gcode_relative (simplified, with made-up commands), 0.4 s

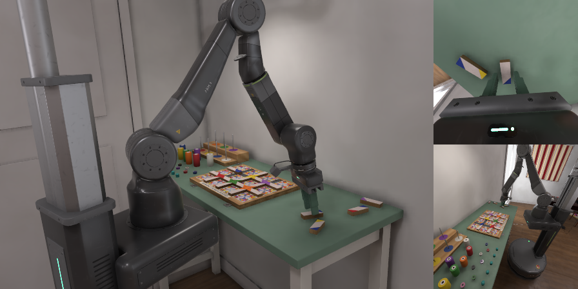R 424 -270 32, 14 -10 -98, 60 80 0, 34. Base. Camera -456 -707 478, 72 66 -24, 66 -75 -6

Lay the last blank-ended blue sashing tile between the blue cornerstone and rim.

G91 G1 X1.3 Y0.1 Z-8.8 A0.1 B0.1 C-0.5 S0.0
